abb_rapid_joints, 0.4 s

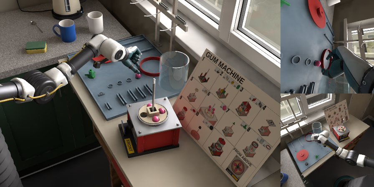R joints 59 -7 45 4 -54 -59, 765 -156 62, 45 -36 -82, 63 77 1, 21, tips 15 21 124, 15 72 125, 7 43 74, -10 40 66, -22 39 59. Torso joints 362. Base. Camera -37 -1048 969, 51 55 -66, 74 -68 0
MoveAbsJ [59.1,-7.0,45.0,3.9,-53.5,-59.3], vmax, fine, tool0;
g_MoveTo 21.2;
Set_thumb [15.3,21.5,124.2];
Set_index [14.9,72.3,125.0];
Set_middle [6.6,43.1,73.9];
Set_ring [-9.7,40.5,65.7];
Set_little [-21.5,39.3,59.1];
Set_torso [362.1];
Set_base [0.0,0.0,0.0];

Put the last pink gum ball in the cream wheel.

MoveAbsJ [57.7,-6.8,42.1,4.6,-49.5,-60.4], vmax, fine, tool0;
Set_thumb [15.4,20.7,124.2];
Set_index [14.8,72.1,124.9];
Set_middle [6.5,43.0,73.7];
Set_ring [-9.7,40.5,65.9];
Set_little [-21.0,39.1,58.2];
